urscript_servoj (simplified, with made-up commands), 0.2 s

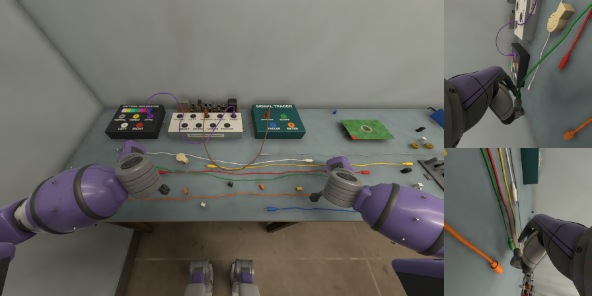R joints 26 68 -44 118 -12 -82 47, 380 -446 820, -3 -76 -65, 100 -4 0, 7, tips 18 31 107, 18 63 108, 7 43 74, -10 40 66. L joints 48 54 -59 136 -13 -115 34, 380 314 909, -1 79 -62, -100 -1 0, 1, tips 18 -35 106, 18 -57 108, 7 -45 64, -10 -43 56. Torso joints 451. Base. Head 0 55. Camera 150 0 1325, 57 0 -82, 0 -100 0
right: servoj([0.4506, 1.1883, -0.7686, 2.0627, -0.2011, -1.4318, 0.8267])
right: rq_move(235)
right: set_thumb([0.018, 0.031, 0.107])
right: set_index([0.018, 0.063, 0.108])
right: set_middle([0.007, 0.043, 0.074])
right: set_ring([-0.010, 0.040, 0.066])
left: servoj([0.8334, 0.9453, -1.0342, 2.3676, -0.2208, -2.0046, 0.5964])
left: rq_move(252)
left: set_thumb([0.018, -0.035, 0.106])
left: set_index([0.018, -0.057, 0.108])
left: set_middle([0.007, -0.045, 0.064])
left: set_ring([-0.010, -0.043, 0.056])
set_torso([0.451])
set_base([0.000, 0.000, 0.0000])
set_head([0.0014, 0.9598])

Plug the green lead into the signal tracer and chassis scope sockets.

right: servoj([0.4503, 1.1685, -0.7441, 2.0292, -0.1521, -1.4185, 0.8676])
right: rq_move(234)
right: set_index([0.017, 0.063, 0.108])
right: set_middle([0.007, 0.043, 0.073])
left: rq_move(255)
left: set_thumb([0.018, -0.039, 0.105])
left: set_index([0.019, -0.053, 0.106])
left: set_middle([0.007, -0.045, 0.063])
set_base([0.000, 0.000, -0.0001])
